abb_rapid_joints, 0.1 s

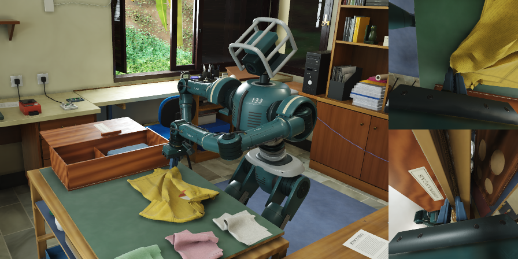R joints 42 90 -122 111 65 70 -103, 285 -351 19, 87 49 -3, -3 0 -100, 12. L joints 76 -9 -91 80 76 -78 -1, 370 -179 41, 0 -20 -98, 100 0 0, 3. Torso joints 343. Base. Camera 1235 1148 764, -56 -76 -32, -81 58 3
T_ROB_R: MoveAbsJ [41.6,90.1,-121.5,110.7,65.1,69.9,-103.2], vmax, fine, tool0;
T_ROB_R: g_MoveTo 11.9;
T_ROB_L: MoveAbsJ [76.0,-8.5,-90.6,80.4,76.2,-77.6,-1.3], vmax, fine, tool0;
T_ROB_L: g_MoveTo 3.2;
Set_torso [343.4];
Set_base [0.0,0.0,0.0];

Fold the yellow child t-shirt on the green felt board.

T_ROB_R: MoveAbsJ [41.7,91.0,-121.3,111.7,64.9,69.4,-103.3], vmax, fine, tool0;
T_ROB_R: g_MoveTo 6.3;
T_ROB_L: MoveAbsJ [75.9,-8.2,-90.7,81.8,75.8,-77.7,-0.1], vmax, fine, tool0;
T_ROB_L: g_MoveTo 0.0;
